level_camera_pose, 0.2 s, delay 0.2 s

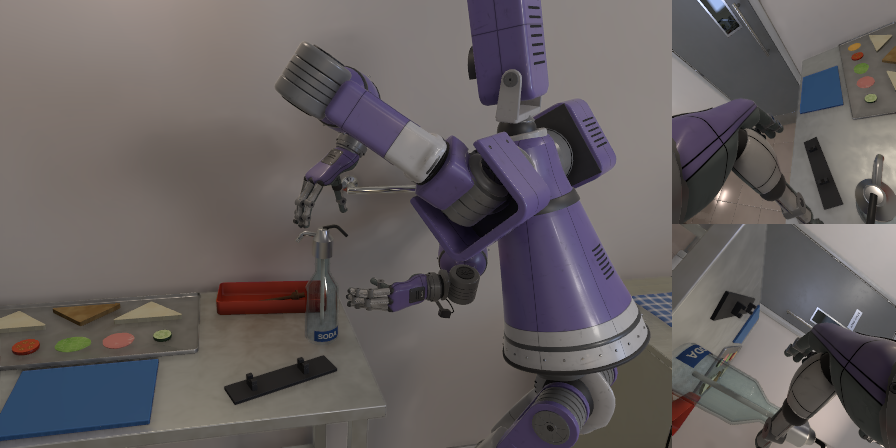R 77 589 1158, -88 3 48, -48 0 -88, 96, tips 15 -12 123, 21 105 124, 3 106 125, -12 107 122. L -21 391 1118, -1 100 2, 77 -1 64, 96, tips 15 12 123, 21 -105 124, 4 -106 126, -13 -107 122. Base. Camera 1522, 1 35 94, 100 -2 0
R519647539412503548452500412096t500500500i500500500m500500500r500500500 L495598529499600502577499564096t500500500i500500500m500500500r500500500 B500500500

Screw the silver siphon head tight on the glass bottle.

done
